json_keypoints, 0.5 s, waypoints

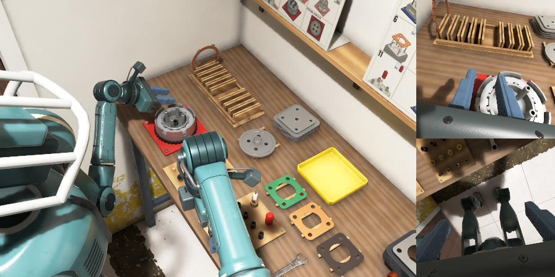R 349 -49 288, 0 0 -100, 0 -100 0, 110. L 411 512 101, 84 18 -50, 17 -98 -7, 30. Base. Camera 214 -482 1047, 21 63 -75, 95 -32 0
{"right": {"points": [349.1, -48.8, 408.1, 349.1, 16.2, 288.1, 349.1, -113.8, 288.1]}, "left": {"points": [309.6, 489.4, 161.7, 415.2, 487.0, 99.6, 406.7, 536.1, 103.2]}, "base": [0.0, 0.0, 0.000]}

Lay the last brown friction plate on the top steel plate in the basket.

{"right": {"points": [349.2, -48.4, 408.3, 349.2, 16.6, 288.3, 349.2, -113.4, 288.3]}, "left": {"points": [382.3, 513.3, 197.9, 469.3, 534.4, 114.1, 471.7, 575.8, 141.9]}, "base": [-0.1, 0.0, 0.000]}
